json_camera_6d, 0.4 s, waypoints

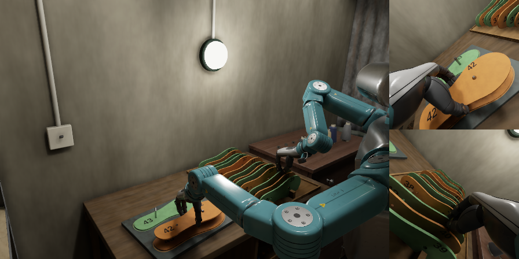R 365 173 1146, -7 87 49, -58 -43 69, 0, tips 15 39 124, 24 53 126, 5 53 125. L -15 290 902, 6 94 35, 61 24 -75, 63, tips 16 -5 125, 24 -86 126, 6 -81 125. Base. Camera 614, 0 -95 -30
{"right": {"position": [0.365, 0.173, 1.146], "rotation": [-0.809, 0.243, -0.536, -0.585, -0.435, 0.685], "gripper": 0.000, "thumb": [0.015, 0.039, 0.124], "index": [0.024, 0.053, 0.126], "middle": [0.005, 0.053, 0.125]}, "left": {"position": [-0.015, 0.290, 0.902], "rotation": [0.787, -0.259, 0.560, 0.614, 0.242, -0.751], "gripper": 0.063, "thumb": [0.016, -0.005, 0.125], "index": [0.024, -0.086, 0.126], "middle": [0.006, -0.081, 0.125]}, "base": [0.000, 0.000, 0.000]}

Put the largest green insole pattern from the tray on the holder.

{"right": {"position": [0.364, 0.110, 1.126], "rotation": [-0.813, 0.244, -0.529, -0.579, -0.438, 0.688], "gripper": 0.000, "thumb": [0.017, 0.055, 0.117], "index": [0.022, 0.043, 0.123], "middle": [0.005, 0.045, 0.122]}, "left": {"position": [-0.015, 0.309, 0.908], "rotation": [0.787, -0.251, 0.564, 0.615, 0.242, -0.751], "gripper": 0.049, "thumb": [0.016, -0.013, 0.125], "index": [0.024, -0.083, 0.126], "middle": [0.006, -0.077, 0.125]}, "base": [0.000, 0.000, 0.000]}
